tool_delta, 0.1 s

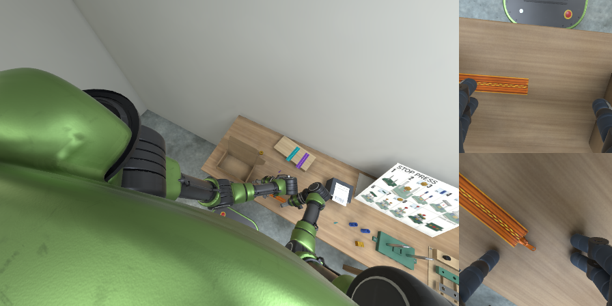R 362 965 132, 0 100 0, 96 -1 29, 81, tips 0 -50 145, 12 47 146, -12 47 146. L 214 931 216, -2 100 1, -86 -2 51, 126, tips 0 75 145, 12 -74 147, -12 -74 146. Base. Camera 981, 0 90 44, 100 0 0

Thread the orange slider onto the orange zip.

R497499503500500500482t500506501i500498501m500498501 L499500500500500500500t500500500i500500500m500500500 B500500500
